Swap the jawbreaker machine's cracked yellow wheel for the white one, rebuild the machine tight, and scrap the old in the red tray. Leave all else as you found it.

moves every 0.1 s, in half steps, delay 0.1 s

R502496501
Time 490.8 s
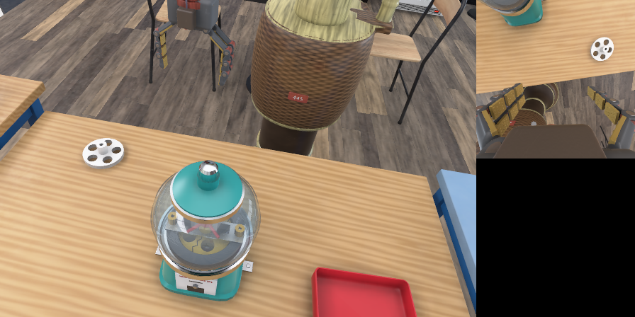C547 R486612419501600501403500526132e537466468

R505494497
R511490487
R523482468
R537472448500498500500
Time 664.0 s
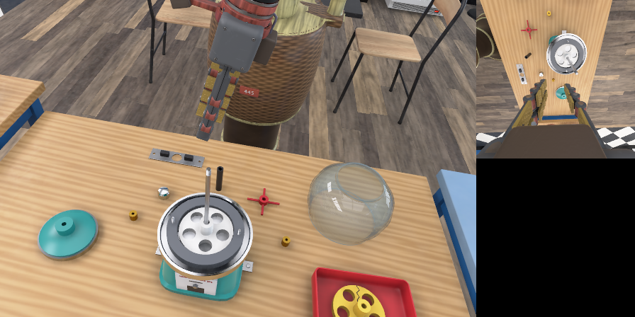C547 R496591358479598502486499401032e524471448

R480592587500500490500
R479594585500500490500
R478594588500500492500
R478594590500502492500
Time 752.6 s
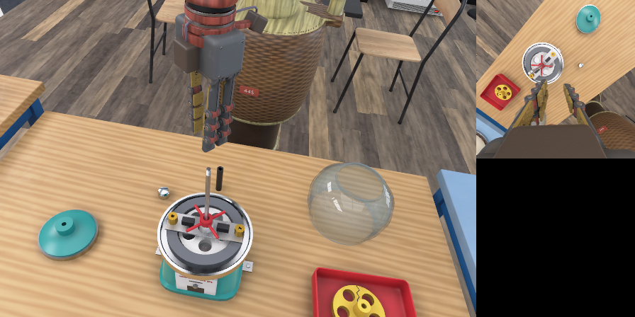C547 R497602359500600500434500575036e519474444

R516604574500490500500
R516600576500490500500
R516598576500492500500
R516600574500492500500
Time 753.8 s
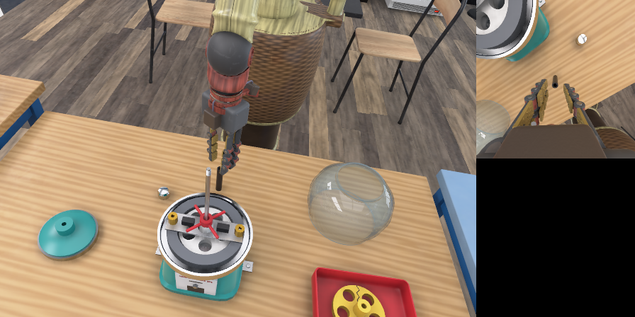C547 R504649388500600500425500566036e517488437

hold
R503508503
R505522505
R503538505
R501544504500500500476
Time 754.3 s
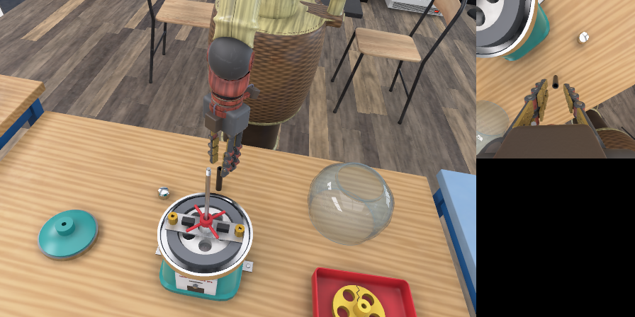C547 R505653389500600500425500566036e517491435

R499540504
R498528500498500500473
R499514502
hold
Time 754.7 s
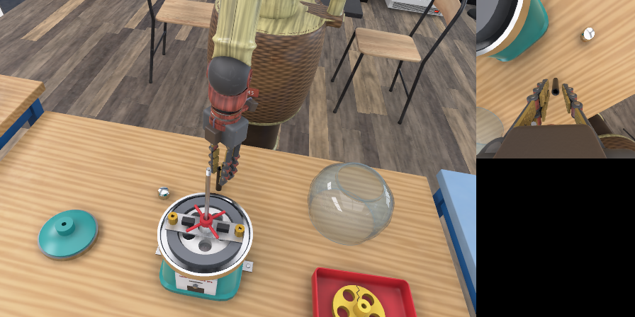C547 R505661389500600500425500566022e516496431

hold
hold
hold
R499496502500500500493
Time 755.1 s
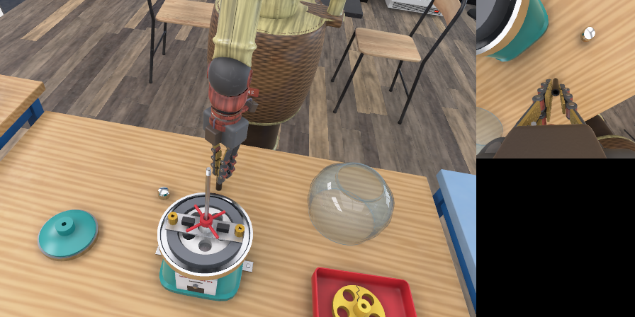C547 R505660389500600500425500566015e516496431

hold
hold
R500486502
R500472500
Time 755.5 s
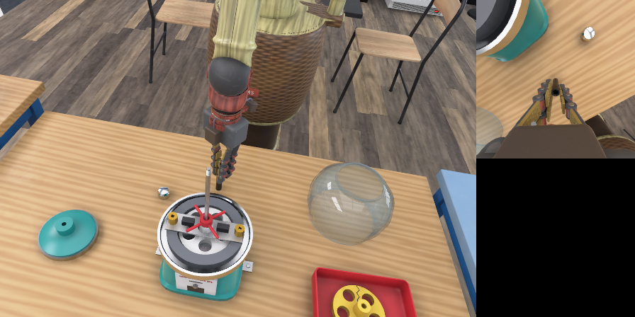C547 R505660389500600500425500566014e516495431

R499450494500498500500
R496430484
R494408465500494500500
R492396449500492498500
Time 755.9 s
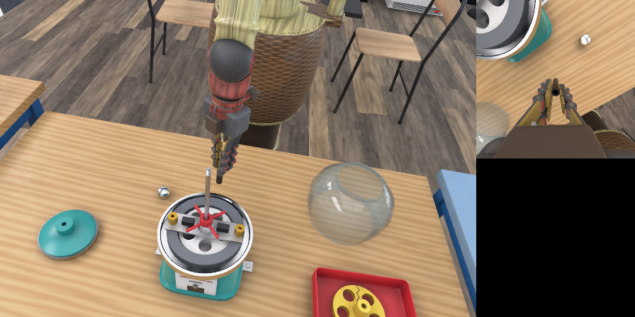C547 R505646385499600499424500564014e518487437

R489388437501490498500
R488386435502488500500
R488384433500488500500
R490384434500490500500
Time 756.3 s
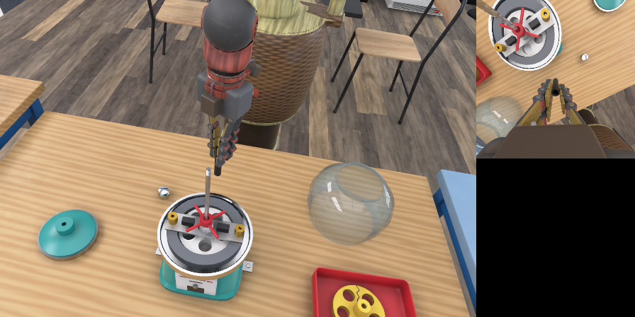C547 R503623371500600500419500558014e519478442

R490384434500490500500
R490386434500490500500
R488386435500490500500
R488386435500490500500
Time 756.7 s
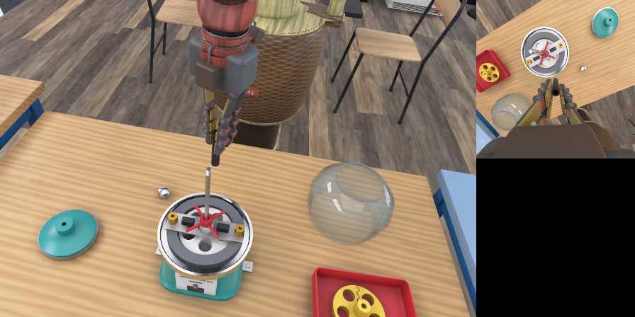C547 R501599357500600500415500552014e520474443

R489396439500490500500
R490408443500490500500
R491430453500492500500
R493452461498494500500
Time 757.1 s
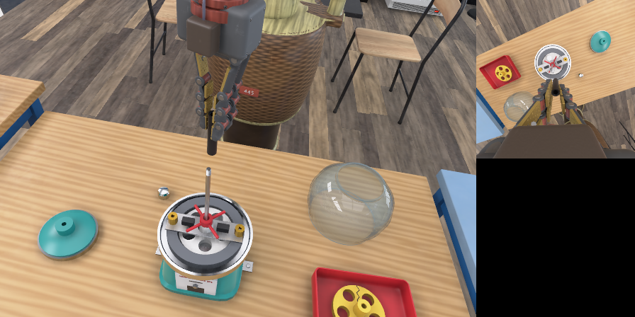C547 R499582345500600500411500546014e520473441

R493482471
R495504479
R497518488
R497520497
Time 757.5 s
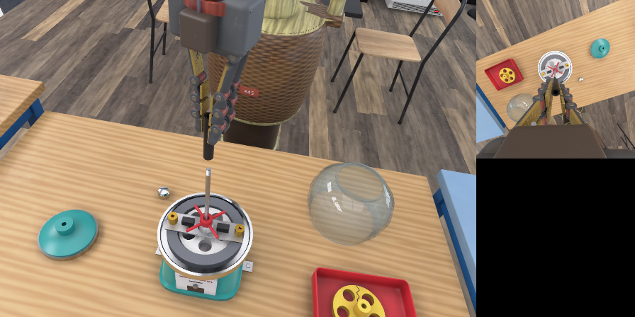C547 R498580339500600500411500545014e520476436

R499510502
hold
R499496504
hold
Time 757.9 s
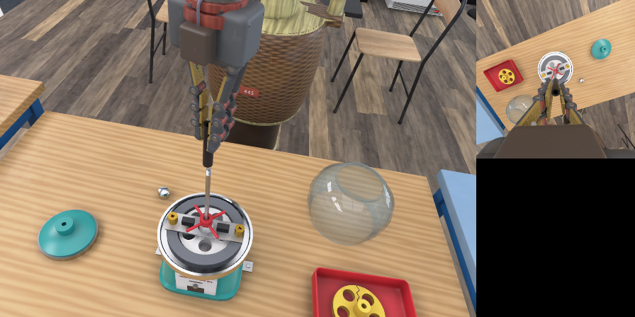C547 R498582339500600500411500545014e519477436

hold
hold
R499498504
R499502506
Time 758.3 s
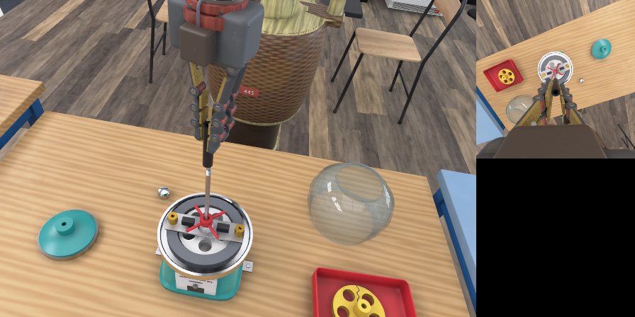C547 R498582339500600500411500545014e519477436

R499506506
R499508504
R499508502
R499510502
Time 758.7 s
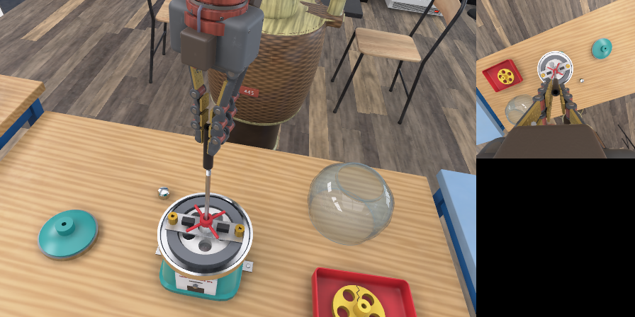C547 R498584339500600500411500545014e519477436

R499508504
R499508504
R499506504500498500500
hold
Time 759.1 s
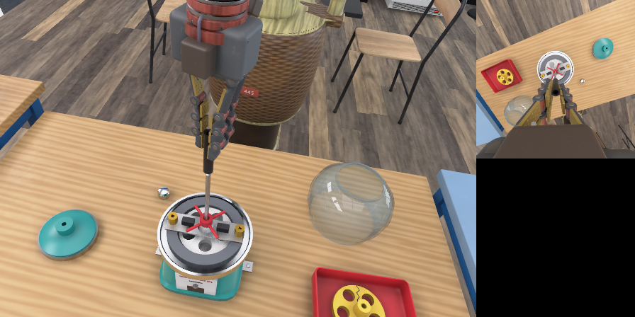C547 R499587339500600500410500544014e519478435

hold
R497496503
hold
hold
R499508502
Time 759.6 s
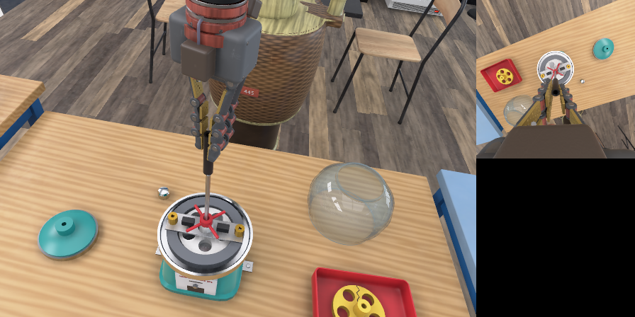C547 R498587339500600500410500544014e519478435

R499522502
R499548504
R499572504
R499592502
